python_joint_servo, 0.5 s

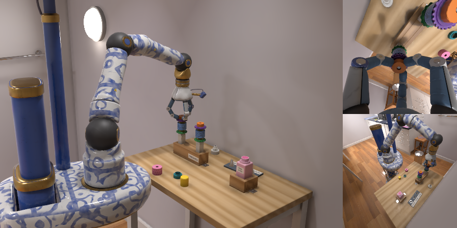R joints -65 35 -44 88 26 67 172, 467 288 165, -1 0 -100, -91 -41 1, 25, tips 0 -22 132, 18 7 132, -12 16 132. Torso joints 513. Base. Camera -187 -1230 725, 35 88 -31, 93 -37 0
arm.servo_j([-1.130, 0.618, -0.760, 1.534, 0.450, 1.176, 2.999])
arm.gripper.move(0.025)
arm.move_thumb(0.000, -0.022, 0.132)
arm.move_index(0.018, 0.007, 0.132)
arm.move_middle(-0.012, 0.016, 0.132)
torso.move(0.513)
base.move(0.000, 0.000, 0.000)

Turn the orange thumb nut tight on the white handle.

arm.servo_j([-1.193, 0.618, -0.865, 1.513, 0.489, 1.231, 3.006])
arm.gripper.move(0.042)
arm.move_thumb(0.000, -0.032, 0.133)
arm.move_index(0.027, 0.014, 0.133)
arm.move_middle(-0.024, 0.019, 0.133)
torso.move(0.514)
